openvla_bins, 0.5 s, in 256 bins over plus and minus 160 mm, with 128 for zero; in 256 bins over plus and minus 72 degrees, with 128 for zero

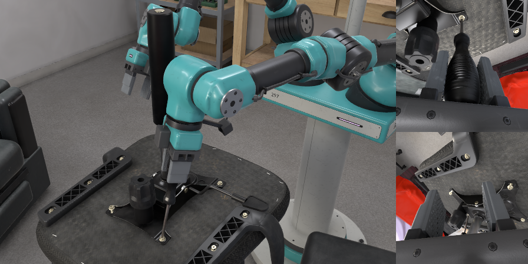R -166 -109 1078, -33 93 17, 73 14 67, 49. L -47 78 802, -19 90 39, 32 43 -85, 34. Camera 1450, 0 -85 -53

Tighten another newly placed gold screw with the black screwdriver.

128 128 128 128 128 128 132 127 131 129 125 144 135 1
